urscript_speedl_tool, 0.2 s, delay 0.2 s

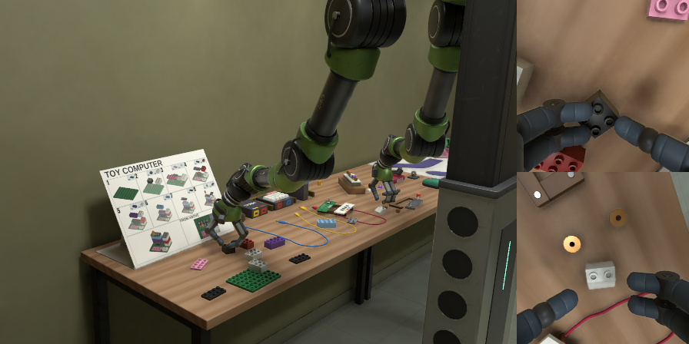R 485 630 1963, 3 100 -7, 41 -7 -91, 42, tips 0 -30 130, 12 29 131, -12 29 131. L -83 654 1557, 0 100 0, -97 0 25, 19, tips 0 19 129, 12 -17 130, -12 -17 130. Base. Camera 672, 1 26 97, 100 -2 0

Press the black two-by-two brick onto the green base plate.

speedl(in_tool([0.000, 0.000, 0.000, 0.00, 0.00, 0.00]), a=5) # right
rq_move(171) # right
set_thumb([0.000, 0.000, 0.000]) # right
set_index([0.000, 0.000, 0.000]) # right
set_middle([0.000, 0.000, 0.000]) # right
speedl(in_tool([0.002, -0.002, -0.043, 0.00, 0.00, 0.00]), a=5) # left
rq_move(215) # left
set_thumb([0.000, 0.000, 0.000]) # left
set_index([0.000, 0.000, 0.000]) # left
set_middle([0.000, 0.000, 0.000]) # left
set_base([0.000, 0.000, 0.00])
